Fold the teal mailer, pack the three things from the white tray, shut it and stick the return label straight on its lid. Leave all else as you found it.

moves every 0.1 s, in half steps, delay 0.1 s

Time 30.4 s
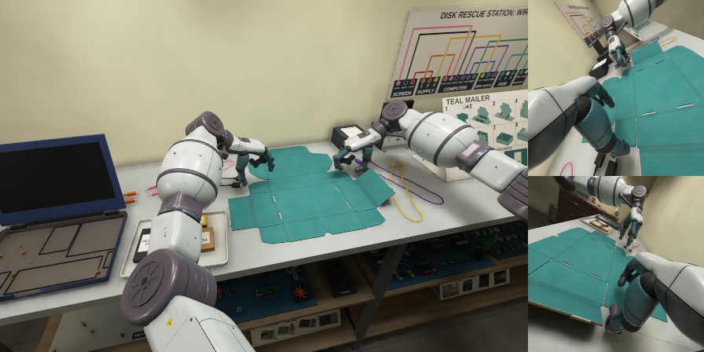C536 R574639447481597488403479490027t524525633i525591635m509554593e652594358 L490628431515598509416518448058t522496653i521389655m508446593e460600308

L502502501
hold
hold
hold
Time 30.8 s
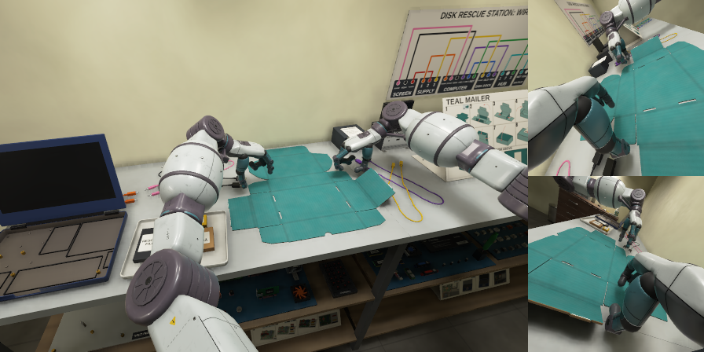C536 R574639447480597488403479490027t524525633i525591635m509554593e652593359 L490630432515598509416517448058t522496653i521389655m508446593e461601308

R500502500
R499498496 L500502500
R500496494 L500502500
hold
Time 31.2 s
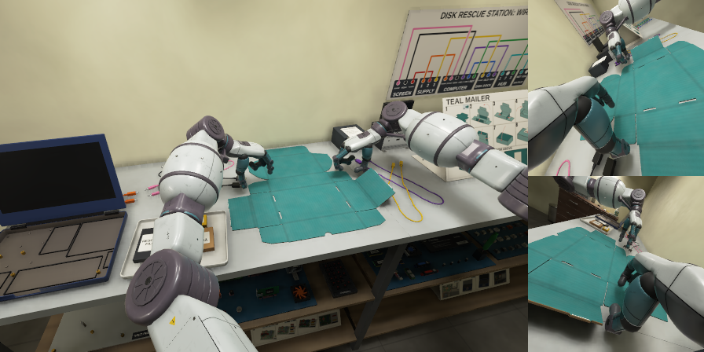C536 R574639447481597488403479490027t524525633i525591635m508554593e653594358 L490631432515598509416517448058t522496653i521389655m508446593e461601308

hold
hold
R500518500 L502518501
R500534500 L501534502
